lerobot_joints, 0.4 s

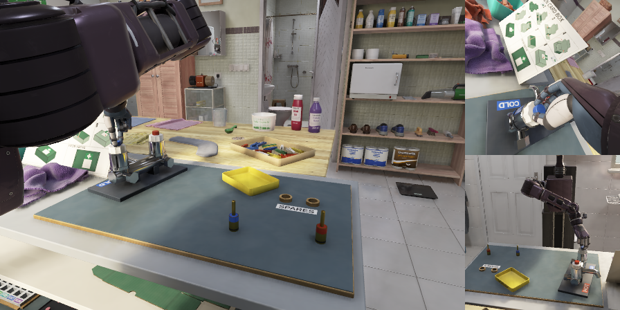R joints 104 3 -114 84 72 -47 64, 542 138 954, 0 0 -100, 86 50 0, 11, tips 13 27 104, 23 49 105, 2 52 105, -8 34 51, -18 33 47. Torso joints 639. Base. Camera -114 -383 1155, 92 26 -30, 27 -96 -1
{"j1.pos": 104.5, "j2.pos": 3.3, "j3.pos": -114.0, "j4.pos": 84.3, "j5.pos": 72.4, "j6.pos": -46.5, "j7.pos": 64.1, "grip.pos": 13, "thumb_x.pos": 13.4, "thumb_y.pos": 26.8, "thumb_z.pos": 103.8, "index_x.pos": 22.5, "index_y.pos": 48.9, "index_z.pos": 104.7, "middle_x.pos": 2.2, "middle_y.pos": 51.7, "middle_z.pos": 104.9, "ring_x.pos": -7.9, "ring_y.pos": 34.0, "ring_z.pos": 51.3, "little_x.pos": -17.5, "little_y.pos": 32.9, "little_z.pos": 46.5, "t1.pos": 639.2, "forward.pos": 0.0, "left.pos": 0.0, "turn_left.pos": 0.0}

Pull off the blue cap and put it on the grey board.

{"j1.pos": 105.6, "j2.pos": 3.5, "j3.pos": -112.9, "j4.pos": 84.2, "j5.pos": 74.3, "j6.pos": -47.6, "j7.pos": 62.5, "grip.pos": 0, "thumb_x.pos": 17.0, "thumb_y.pos": 57.5, "thumb_z.pos": 88.4, "index_x.pos": 17.4, "index_y.pos": 35.2, "index_z.pos": 98.7, "middle_x.pos": 4.0, "middle_y.pos": 35.7, "middle_z.pos": 97.1, "ring_x.pos": -8.8, "ring_y.pos": 33.9, "ring_z.pos": 48.7, "little_x.pos": -17.1, "little_y.pos": 32.9, "little_z.pos": 43.9, "t1.pos": 639.2, "forward.pos": 0.0, "left.pos": 0.0, "turn_left.pos": 0.0}
